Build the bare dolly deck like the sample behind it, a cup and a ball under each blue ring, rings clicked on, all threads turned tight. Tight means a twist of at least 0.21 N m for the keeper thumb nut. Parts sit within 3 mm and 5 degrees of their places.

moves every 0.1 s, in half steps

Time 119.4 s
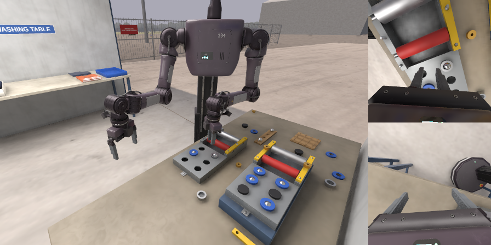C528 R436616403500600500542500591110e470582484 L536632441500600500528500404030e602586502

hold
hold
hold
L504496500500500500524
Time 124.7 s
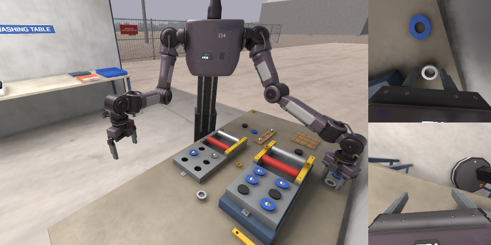C528 R436616403500600500542500591110e470582484 L663652386500600500528500404054e617571461

hold
hold
hold
hold
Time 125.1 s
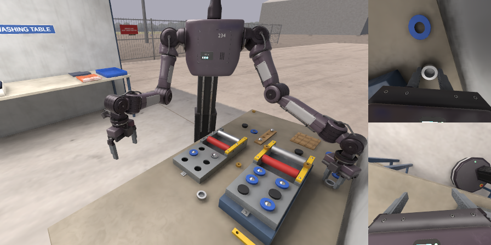C528 R436616403500600500542500591110e470582484 L663652386500600500528500404039e617571461

hold
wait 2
L497478501
L497456503
L496432505
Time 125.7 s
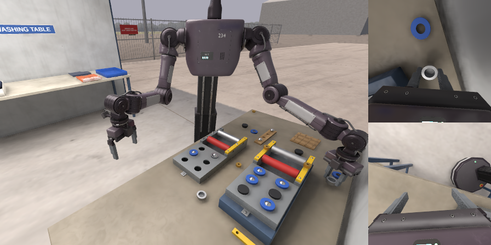C528 R436616403500600500542500591110e470582484 L663646387500600500528500404039e616572462

L491412507500502500500
L473402513500508500500
L450404523500512500500
L422414533502518501500
